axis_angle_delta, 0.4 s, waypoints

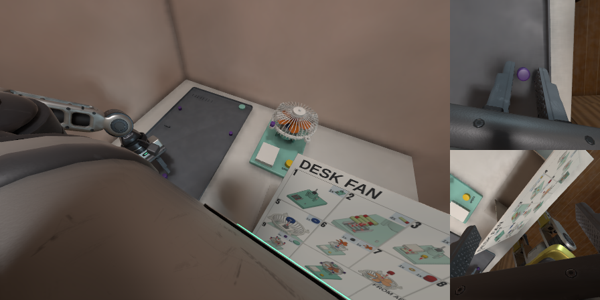R 325 -270 456, 0 0 -100, -58 -82 0, 110. L 165 332 36, -6 -37 -93, -99 17 0, 25. Base. Head 32 57. Camera 99 37 512, 46 29 -84, 53 -85 0

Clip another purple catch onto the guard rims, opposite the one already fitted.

right position: 0.0 0.0 0.0
left position: 0.0 0.0 -1.2; rotation: 0.59 -0.81 0.03 0.6
base: -0.1 0.0 0.0
